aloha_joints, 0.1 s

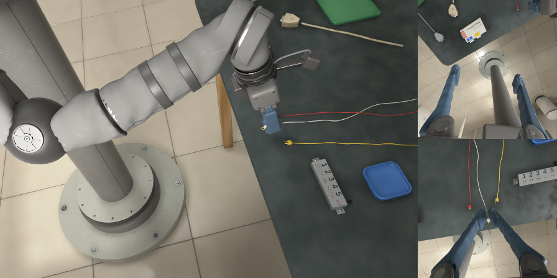R joints 52 5 -52 74 76 -112 -131, 617 23 45, 18 14 -97, 59 -81 0, 6. L joints 103 50 -80 129 -114 124 -143, 372 187 317, 0 0 -100, 0 -100 0, 124. Camera 737 -412 641, -31 48 -82, 90 42 -9
[1.798, 0.879, -1.401, 2.244, -1.993, 2.166, -2.489, 1.00, 0.907, 0.080, -0.907, 1.287, 1.329, -1.956, -2.281, 0.05]

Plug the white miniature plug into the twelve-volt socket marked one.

[1.799, 0.879, -1.402, 2.244, -1.993, 2.167, -2.489, 1.00, 0.847, 0.175, -0.860, 1.429, 1.200, -1.745, -2.402, 0.00]
